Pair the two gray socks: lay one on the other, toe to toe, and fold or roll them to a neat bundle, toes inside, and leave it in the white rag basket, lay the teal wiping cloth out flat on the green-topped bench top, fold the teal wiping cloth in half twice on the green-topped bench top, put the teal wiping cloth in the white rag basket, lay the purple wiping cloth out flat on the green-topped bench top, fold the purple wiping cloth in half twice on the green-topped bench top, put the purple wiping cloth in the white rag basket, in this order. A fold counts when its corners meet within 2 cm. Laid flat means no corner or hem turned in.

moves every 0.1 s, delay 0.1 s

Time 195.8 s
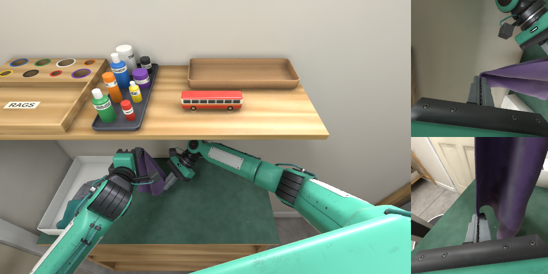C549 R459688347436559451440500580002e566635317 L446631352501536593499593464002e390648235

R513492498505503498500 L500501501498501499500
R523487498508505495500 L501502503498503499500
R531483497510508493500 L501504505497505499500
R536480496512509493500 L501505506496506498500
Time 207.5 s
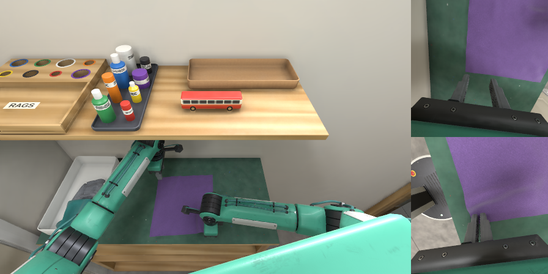C549 R505716316500600500502500600005e594644294 L454687365499600499499499400041e417640279

R506501499500500500507
R505501499
hold
hold
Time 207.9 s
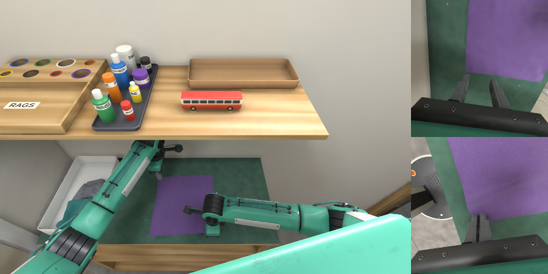C549 R507716315499600500502500600004e596643293 L454687365499600499499499400041e417640279

hold
hold
R502493500
R502484501500500499505
R499476509
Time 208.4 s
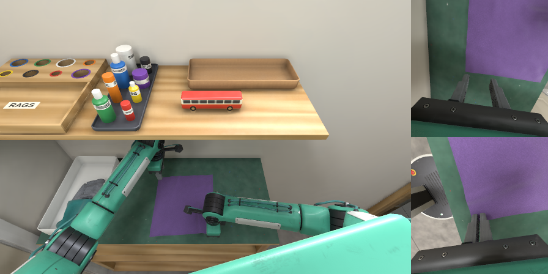C549 R507714315500600500502500600004e596643293 L454687365499600499499499400041e417640279

R495475519500499500507
R492483533
R490492545500499500507
R489497551
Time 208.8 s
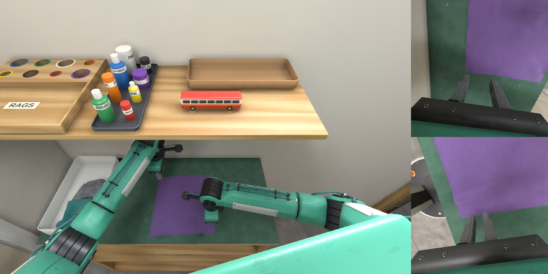C549 R505706327500600500501500600022e594640299 L454687365499600499499499400041e417640279

R488499553500498500508 L500500499
R488500553 L502504501500499500500
R488500553501499500507 L504510504
R489500553501499500500 L509521510501498500500
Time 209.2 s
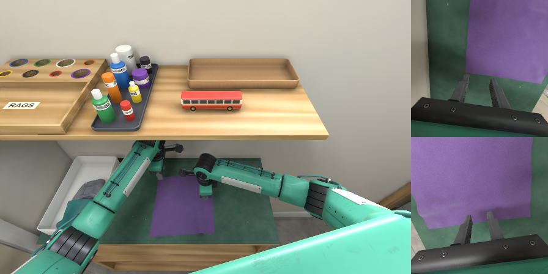C549 R501706351500600499499501600037e584637309 L454689365499600499499499400041e418640279

R489500551501498500505 L513532515501497500500
R491504543 L514537515500497500500
R493509532501499500500 L511537512500497500500
R496516518 L506532506
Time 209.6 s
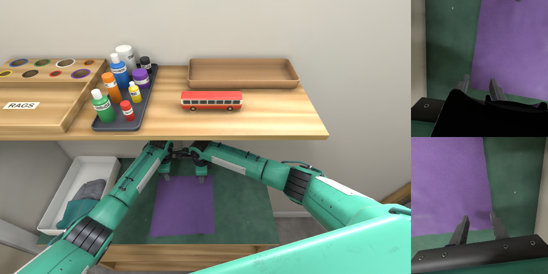C549 R496708371500600499497501600042e572633318 L460704371500600499504499400041e426638284

R498519506 L502525501
R500516500 L500517499
R499511498 L500510498
R500505499 L500505499
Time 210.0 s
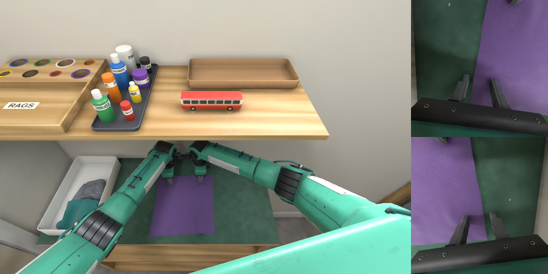C549 R496715375500600500496500600042e565633319 L461714373500600499505499400041e432636287

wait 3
R500501499
hold
R500502499
hold
R500502497 L499501497
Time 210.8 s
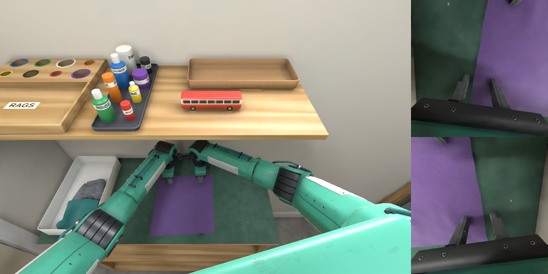C549 R496716376500600500496500600042e564633319 L461714374500600499505499400041e433636288

R501502495 L500502495
R501502493500500500490 L500502493501500500491
R501502491 L500502490
R501501492501500500488 L500502491500500500488
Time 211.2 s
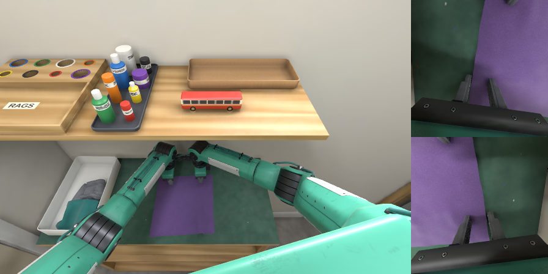C549 R496716374500600499496501600031e565634318 L461714372500600500505500400031e432637286

R501502492 L500502492
R501502494500500500490 L500502494500500500490
R501502493 L500502493
R500503496500500500495 L499502495501500501495
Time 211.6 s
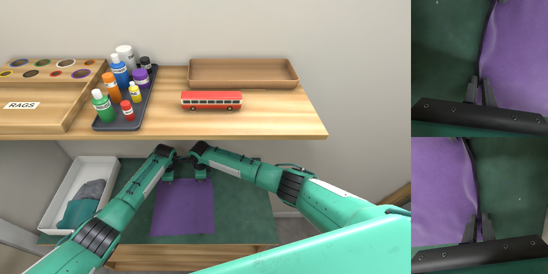C549 R496716372500600500496500600011e567634317 L461714370500600500504500400010e430639284

R500502496500500500495 L499502495500500501495
L499503497
hold
hold
hold
L499502497
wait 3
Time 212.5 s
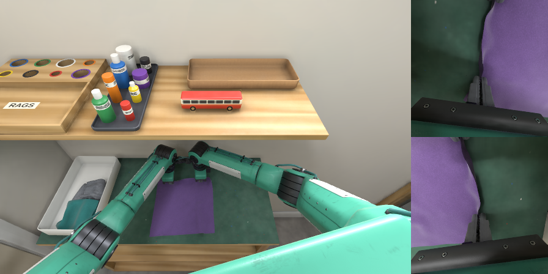C549 R496716371500600500496500600003e567635317 L461714369499600500504500400003e430640283

hold
L499503498
hold
hold
L499502497
hold
hold
L499503497
hold
hold
L499502497
hold
hold
L499503497
hold
hold
hold
L499502497
hold
hold
L499503497
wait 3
L499502497
hold
hold
L499503497
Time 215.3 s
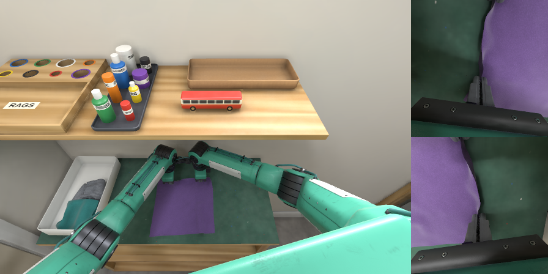C549 R496716371500600500496500600003e567635317 L461714369499600500504500400003e430640283

hold
hold
hold
L499502497
hold
hold
L499503497
hold
hold
hold
L499502497
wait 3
R500495496 L500495495
R500485492501501500500 L500485492500500500500
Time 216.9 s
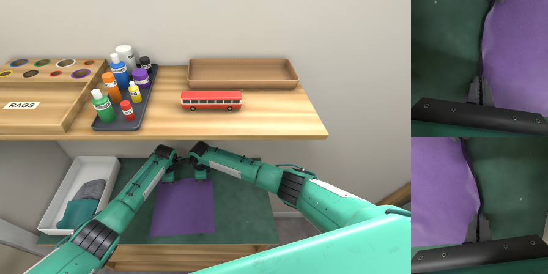C549 R496716371500600500496500600003e567635317 L461714369499600500504500400003e430640283

R499471485503501501500 L502471487503500499500
R498463478506501501500 L502463479506501499500
R498462468511500500500 L502462469511501500500
R499467460516500500500 L502467461515500501500
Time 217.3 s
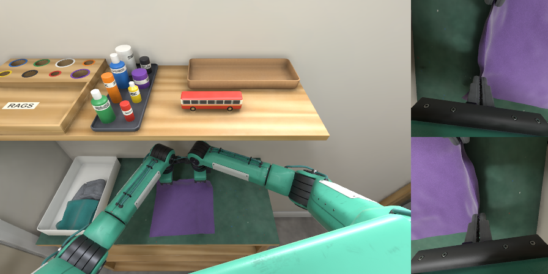C549 R495703363499600507497493600003e575635315 L462701361500600507503507400003e423644274

R500477455520500501500 L501477455520500501500
R500489451522500501500 L500488451523500501500
R499502449523501501500 L500502449523501501500
R499513450522501501500 L501513449522501501500
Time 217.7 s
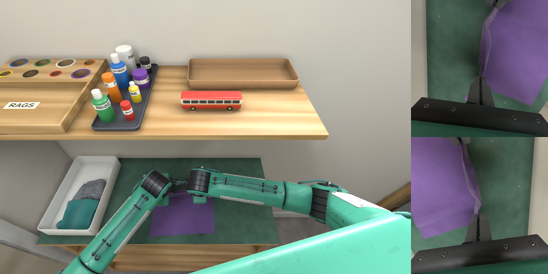C549 R495695344498593537497463593003e586638307 L462693342499593537504537407003e410653250

R500522453519500501500 L501521452519500501500
R500527457516500501500 L501526456516500501500
R501528465511500500500e496513477 L501528463511501500500
R501525473507500500500e496509484 L500526471507501500500
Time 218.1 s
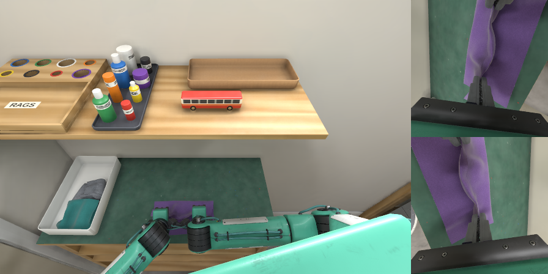C548 R494706325498579561498439579003e587647293 L461703323498580560503560420003e402655222

R501518484 L499518482
R501511491 L500511490
R501504496
R501501498
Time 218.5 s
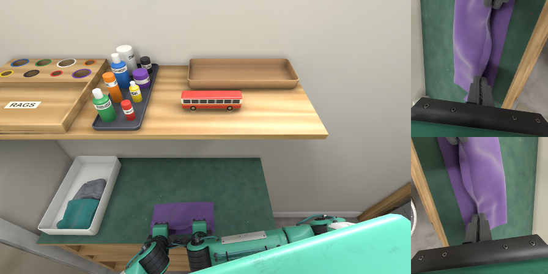C549 R495712319498577564498436577003e586650288 L461710316498577564503564423003e402654212

hold
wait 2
R500499499501500500522 L500500499501500500522
hold
R500500499500500500500
